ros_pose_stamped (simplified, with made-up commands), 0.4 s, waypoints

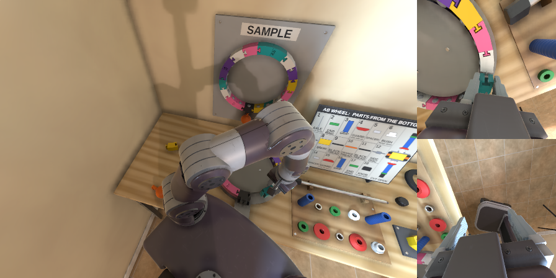R 197 -384 835, 0 0 -100, -90 -43 0, 94. L 368 -15 794, 1 -1 -100, -30 -95 1, 32. Base. Head 40 54. Camera -4 45 1496, 45 38 -81, 64 -77 0
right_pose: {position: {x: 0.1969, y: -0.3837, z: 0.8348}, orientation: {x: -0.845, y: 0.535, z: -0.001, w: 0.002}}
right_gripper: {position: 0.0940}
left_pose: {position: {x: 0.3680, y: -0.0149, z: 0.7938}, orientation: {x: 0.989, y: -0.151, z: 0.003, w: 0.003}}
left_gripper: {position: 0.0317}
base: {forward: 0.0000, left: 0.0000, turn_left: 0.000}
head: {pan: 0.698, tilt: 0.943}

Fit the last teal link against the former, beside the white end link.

right_pose: {position: {x: 0.1956, y: -0.3833, z: 0.8356}, orientation: {x: -0.845, y: 0.535, z: -0.002, w: 0.002}}
left_pose: {position: {x: 0.3658, y: -0.0131, z: 0.7758}, orientation: {x: 0.988, y: -0.151, z: 0.001, w: 0.002}}
left_gripper: {position: 0.0000}
head: {pan: 0.695, tilt: 0.942}
